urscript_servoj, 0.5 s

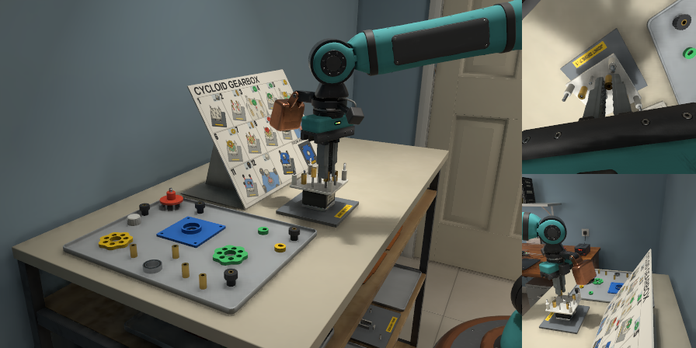R joints -38 -7 107 0 79 48, 474 325 103, 0 0 -100, 17 99 0, 11. Base. Camera -6 1088 399, 62 -72 -32, -76 -65 0
servoj([-0.6676, -0.1150, 1.8736, -0.0010, 1.3842, 0.8356])
rq_move(230)
set_base([0.000, 0.000, 0.0000])

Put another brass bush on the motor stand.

servoj([-0.6677, -0.1119, 1.8980, -0.0010, 1.3556, 0.8359])
rq_move(254)
